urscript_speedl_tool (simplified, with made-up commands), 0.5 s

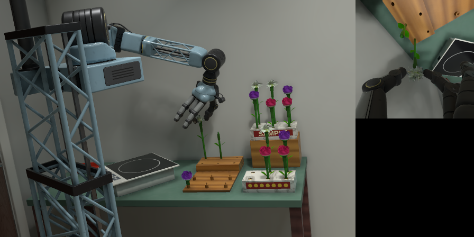R 45 439 1972, -29 91 31, -78 -3 -62, 40, tips 0 -33 176, 30 113 166, 0 31 178, -30 114 166. Camera 666, -3 21 98, 99 13 0

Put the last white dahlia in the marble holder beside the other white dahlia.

speedl(in_tool([0.011, 0.004, -0.032, 0.01, -0.12, -0.01]), a=5)
rq_move(212)
set_thumb([0.000, 0.000, 0.000])
set_index([0.000, -0.018, 0.009])
set_middle([0.000, 0.000, 0.000])
set_ring([0.000, -0.018, 0.011])
